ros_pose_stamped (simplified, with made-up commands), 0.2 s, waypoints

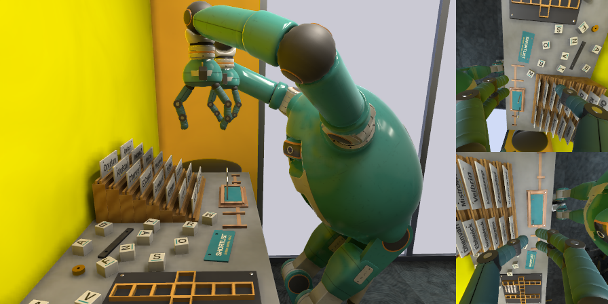R 373 -9 277, 0 0 -100, -100 4 0, 11, tips 0 -15 146, 12 14 147, -12 14 147. L 440 226 295, -1 0 -100, 100 -4 -1, 75, tips 0 47 145, 12 -45 147, -12 -45 147. Base. Camera 445 992 414, -8 -97 -24, -100 8 -1
right_pose: {position: {x: 0.3726, y: -0.0088, z: 0.2765}, orientation: {x: 0.693, y: -0.721, z: -0.002, w: 0.000}}
right_gripper: {position: 0.0114}
right_thumb: {thumb_x: 0.0000, thumb_y: -0.0150, thumb_z: 0.1457}
right_index: {index_x: 0.0115, index_y: 0.0135, index_z: 0.1468}
right_middle: {middle_x: -0.0115, middle_y: 0.0135, middle_z: 0.1468}
left_pose: {position: {x: 0.4399, y: 0.2262, z: 0.2950}, orientation: {x: -0.722, y: -0.692, z: 0.002, w: 0.004}}
left_gripper: {position: 0.0754}
left_thumb: {thumb_x: 0.0000, thumb_y: 0.0471, thumb_z: 0.1452}
left_index: {index_x: 0.0115, index_y: -0.0454, index_z: 0.1467}
left_middle: {middle_x: -0.0115, middle_y: -0.0455, middle_z: 0.1467}
base: {forward: 0.0000, left: 0.0000, turn_left: 0.000}

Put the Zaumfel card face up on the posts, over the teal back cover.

right_pose: {position: {x: 0.3715, y: -0.0097, z: 0.2768}, orientation: {x: 0.693, y: -0.721, z: -0.001, w: 0.000}}
right_gripper: {position: 0.0115}
right_thumb: {thumb_x: 0.0000, thumb_y: -0.0149, thumb_z: 0.1458}
right_index: {index_x: 0.0115, index_y: 0.0132, index_z: 0.1464}
right_middle: {middle_x: -0.0115, middle_y: 0.0132, middle_z: 0.1464}
left_pose: {position: {x: 0.4387, y: 0.2253, z: 0.2957}, orientation: {x: -0.722, y: -0.692, z: 0.001, w: 0.003}}
left_gripper: {position: 0.0760}
left_thumb: {thumb_x: 0.0000, thumb_y: 0.0472, thumb_z: 0.1452}
left_index: {index_x: 0.0115, index_y: -0.0464, index_z: 0.1465}
left_middle: {middle_x: -0.0115, middle_y: -0.0464, middle_z: 0.1465}
base: {forward: 0.0210, left: 0.0209, turn_left: -0.009}
